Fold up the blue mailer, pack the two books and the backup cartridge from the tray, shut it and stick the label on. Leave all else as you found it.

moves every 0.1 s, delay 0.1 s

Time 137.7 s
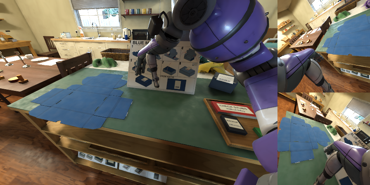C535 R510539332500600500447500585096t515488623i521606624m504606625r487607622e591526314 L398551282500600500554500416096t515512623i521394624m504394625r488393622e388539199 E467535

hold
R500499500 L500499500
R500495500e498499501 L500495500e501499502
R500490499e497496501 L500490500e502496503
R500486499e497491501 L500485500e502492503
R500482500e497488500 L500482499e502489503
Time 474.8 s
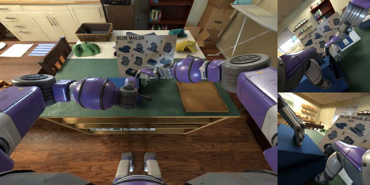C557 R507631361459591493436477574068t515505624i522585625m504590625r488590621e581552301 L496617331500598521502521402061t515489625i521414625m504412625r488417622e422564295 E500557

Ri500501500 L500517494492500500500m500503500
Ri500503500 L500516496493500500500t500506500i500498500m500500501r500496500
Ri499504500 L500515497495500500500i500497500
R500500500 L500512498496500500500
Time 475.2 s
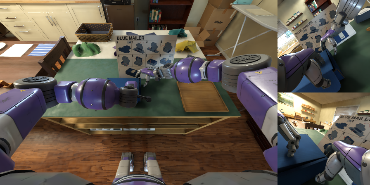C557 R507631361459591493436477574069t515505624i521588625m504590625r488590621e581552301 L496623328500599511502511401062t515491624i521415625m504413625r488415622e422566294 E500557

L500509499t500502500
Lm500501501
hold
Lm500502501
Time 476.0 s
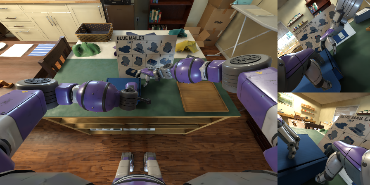C557 R508631360459591493437477574070t515505624i521589625m504590625r488590621e582552300 L496624328500598521501521402065t515493624i521414625m504412625r488414622e422567293 E500557

L500495497517501500500
L500496499518501500500
L500496501517501500500e504507497
L500495506512500500500m500499500e504501501
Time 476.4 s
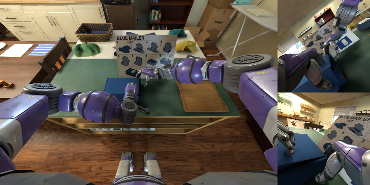C557 R508631360459591493437477575070t515505624i521589625m504590625r488590621e582551300 L496622328500590544500544410064t515493624i521413625m504415626r488414622e423571291 E500557

L501492511506500500500
L500490512500500500500
L500489512496500500500t500498500
Ri501499500 L500488512495500500500t500497500
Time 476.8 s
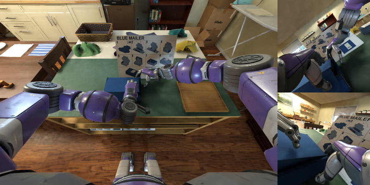C557 R508631360459591493438477575071t515505624i520590625m504590625r488590621e582551300 L497618332500589546500546411067t515496624i521413625m504414626r488414622e423568293 E500557

Ri501498500 L500488512495500500500t500496500
L499489512496500500500t500495500
L499490512t500494500
Ri501497500 L499495513t500493501
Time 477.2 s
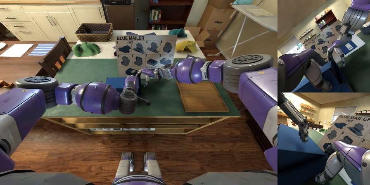C557 R508631360459591494438477575071t515505624i521591625m504590625r488590621e582551300 L497614337500591541499541409067t515496624i521413625m504414626r488414622e422565295 E500557

L499499514t500493501
R500500499500500500500i501496500 L500500510t500492501e501496503
Ri501495501 Lt500491500e501497503
R500500499i501494501 Lt500490500
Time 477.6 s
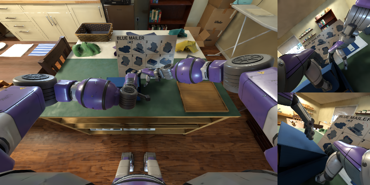C557 R508631360459591494438477575071t515505624i521592625m504590625r488590621e582551300 L497613340500591540499540409067t515496624i521413625m504414626r488414622e422563296 E500557

Lt500490500
Ri501493500 L499501502t501490500
L499502503499500500500
L499503504494499500500
Ri502493501 L498505506488499500500t501490500
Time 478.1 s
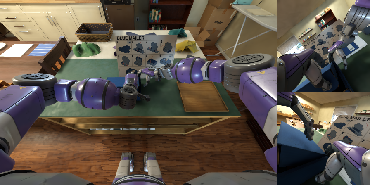C557 R508631361459591494438477575071t515505624i521591625m504590625r488590621e582551300 L497614340500592538499538408065t515494624i521413625m504414626r488414622e422563296 E500557

Ri502492501 L498506507484499500500
L498506507485499500500
L499508503496499500500e501498502
Ri501491500 L499510499506499500500t500489500
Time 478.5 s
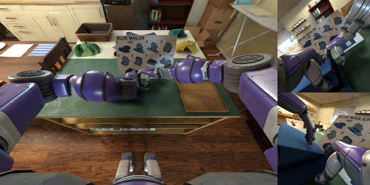C557 R508631361459591494438477575071t515505624i521591625m504590625r488590621e582551300 L496616341500598519501519402066t516494624i521413625m504414626r488414622e422560297 E500557

L499511497
Ri501490500 L499509498
L499506500
Ri501491501 Lt499489500
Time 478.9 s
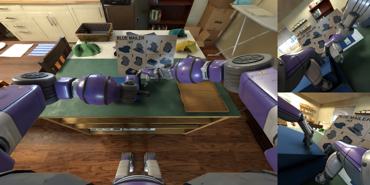C557 R508631361459591494438477575070t515505624i521590625m504590625r488590621e582551300 L496620339500597524501524403065t516493624i521413625m504414626r488414622e423563296 E500557

L499502501
hold
L499502501499500500500m500501500
Ri501491500 L499503498493500500500m500501499
L499505494487500500500
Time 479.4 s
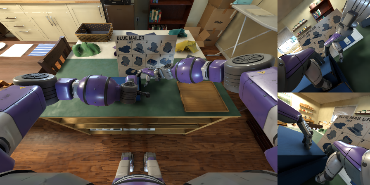C557 R508631361459591494438477575070t515505624i521590626m504590625r488590621e582551300 L496620339500597523501523403064t515492625i521413625m504412625r488414622e423563296 E500557

Ri501491500 L499507491484500500500i500501500
L500509490483500500500m500505501
L500509490483500499500t500491500i500504500m500508501e500495503
Ri500495500 L500509492486500499500i500505500m500509500e501495503
